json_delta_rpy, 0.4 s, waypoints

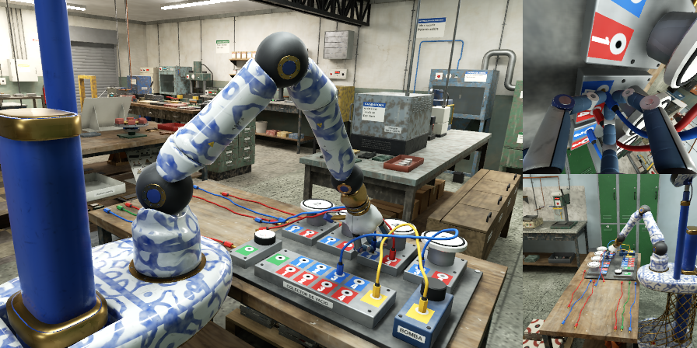R 531 -257 925, 56 -10 -82, 80 -20 56, 10, tips 0 -15 144, 11 6 145, -11 6 145. Base. Camera -371 -610 1363, 74 62 -26, 64 -76 3

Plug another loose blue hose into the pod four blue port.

{"arm": {"position": {"x": -0.1, "y": 0.5, "z": -4.0}, "rotation": {"roll": 0.6, "pitch": 1.5, "yaw": 0.0}, "grip": 0.13, "thumb": {"thumb_x": 0.0, "thumb_y": 17.1, "thumb_z": -9.7}, "index": {"index_x": -37.6, "index_y": -14.6, "index_z": -33.6}, "middle": {"middle_x": 37.1, "middle_y": -15.0, "middle_z": -32.6}}}
